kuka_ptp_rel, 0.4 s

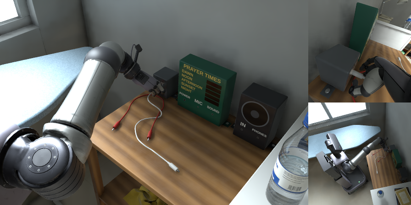R joints 108 -4 22 53 111 79 -11, 637 -167 803, 47 -23 -86, -44 -90 0, 19, tips 13 17 91, 14 60 91, 5 37 58, -8 35 51. Torso joints 645. Base. Camera -206 -471 1473, 73 28 -63, 34 -94 -1

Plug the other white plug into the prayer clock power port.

PTP_REL {A1 6.61, A2 0.23, A3 0.11, A4 8.06, A5 2.30, A6 1.05, A7 2.99}
GRIP(18.1)
SET_thumb({thumb_x 0.1, thumb_y 1.1, thumb_z -0.6})
SET_middle({middle_x 0.0, middle_y 0.0, middle_z 2.9})
SET_ring({ring_x 0.0, ring_y -0.9, ring_z 2.9})
